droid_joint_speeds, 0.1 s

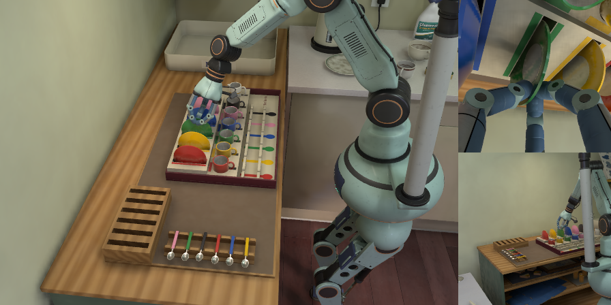R joints 12 25 104 41 35 -131, 560 -31 115, 35 29 -89, 1 95 31, 1, tips 0 -11 146, 7 4 145, -6 4 145. Torso joints 304. Base. Camera 315 1126 940, 9 -77 -63, -99 -12 0

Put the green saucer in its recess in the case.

[0.00, 0.01, 0.01, 0.02, -0.02, -0.03, 1.00, 0.000, -0.053, 0.038, 0.031, 0.039, 0.024, -0.022, 0.049, 0.031, 0.000, 0.000, 0.000, 0.00]
